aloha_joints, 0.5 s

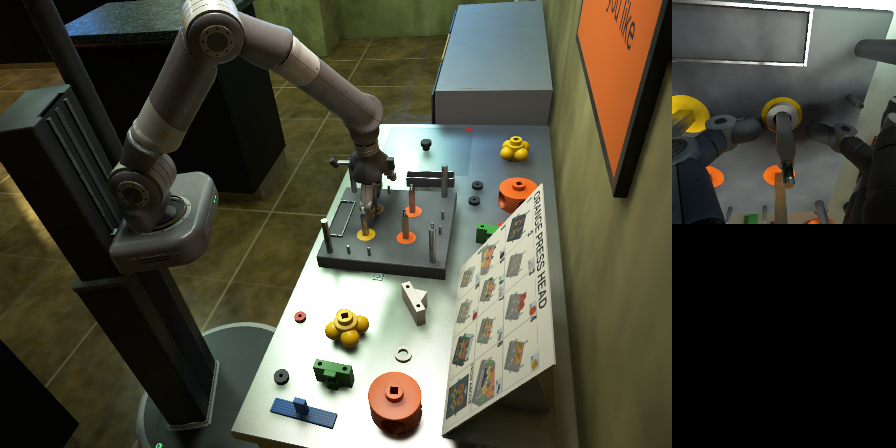R joints 7 35 23 109 -28 44 -57, 574 123 60, 2 6 -100, 33 94 6, 44, tips 0 -35 158, 30 113 167, 0 32 160, -30 113 167. Torso joints 730. Base. Camera 517 -929 863, -4 77 -63, 99 -6 -14
[0.120, 0.609, 0.404, 1.900, -0.490, 0.761, -0.987, 0.29, 0.000, -0.035, 0.158, 0.030, 0.113, 0.167, 0.000, 0.032, 0.160, -0.030, 0.113, 0.167, 0.730, 0.000, 0.000, 0.000]

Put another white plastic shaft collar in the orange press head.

[0.236, 0.444, 0.470, 1.870, -0.461, 0.991, -1.214, 0.31, 0.000, -0.036, 0.157, 0.030, 0.125, 0.157, 0.000, 0.034, 0.160, -0.030, 0.124, 0.158, 0.730, 0.000, 0.000, 0.000]
